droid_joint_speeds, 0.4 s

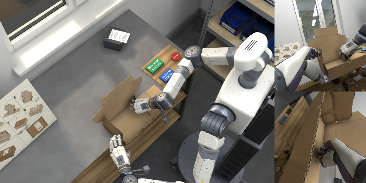R joints 60 -8 -92 87 13 -79 31, 484 197 820, 47 -29 -83, 54 84 1, 0, tips 15 42 122, 22 53 124, 4 54 123, -12 54 120, -27 53 109. L joints -20 34 43 96 119 -71 -51, 405 440 898, 41 -66 -63, -74 17 -65, 86, tips 15 4 124, 20 -98 126, 4 -97 125, -13 -98 122, -27 -95 107. Torso joints 659. Base. Camera 8 929 2538, 27 -41 -87, -82 -57 1

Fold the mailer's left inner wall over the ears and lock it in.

[0.00, 0.00, 0.00, -0.01, 0.00, 0.00, 0.00, 1.00, 0.000, 0.000, 0.000, 0.000, 0.000, 0.000, 0.000, 0.000, 0.000, 0.000, 0.000, 0.000, 0.000, 0.000, 0.000, -0.09, -0.10, -0.11, 0.35, -0.26, 0.40, 0.17, 0.10, 0.000, 0.000, 0.000, 0.002, 0.003, 0.000, 0.000, 0.000, 0.000, 0.000, 0.000, 0.000, 0.000, 0.000, 0.000, 0.001, 0.000, 0.000, 0.000]
